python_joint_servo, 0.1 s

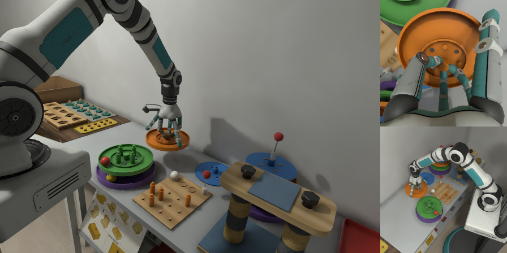R joints 7 43 91 0 45 12, 647 -66 135, 1 0 -100, 95 -32 1, 18, tips 0 -17 145, 100 -33 140, 10 14 145, -10 14 146, -100 -32 140. Torso joints 746. Base. Camera -172 -459 583, 86 31 -40, 37 -92 9
arm.servo_j([0.114, 0.755, 1.593, 0.000, 0.781, 0.212])
arm.gripper.move(0.018)
arm.move_thumb(0.000, -0.017, 0.145)
arm.move_index(0.100, -0.033, 0.140)
arm.move_middle(0.010, 0.014, 0.145)
arm.move_ring(-0.010, 0.014, 0.146)
arm.move_little(-0.100, -0.032, 0.140)
torso.move(0.746)
base.move(0.000, 0.000, 0.000)

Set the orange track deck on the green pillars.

arm.servo_j([0.075, 0.619, 1.769, 0.001, 0.747, 0.251])
arm.gripper.move(0.003)
arm.move_thumb(0.000, 0.006, 0.129)
arm.move_index(0.099, -0.032, 0.141)
arm.move_middle(-0.003, -0.003, 0.133)
arm.move_ring(0.003, -0.005, 0.132)
arm.move_little(-0.101, -0.032, 0.140)
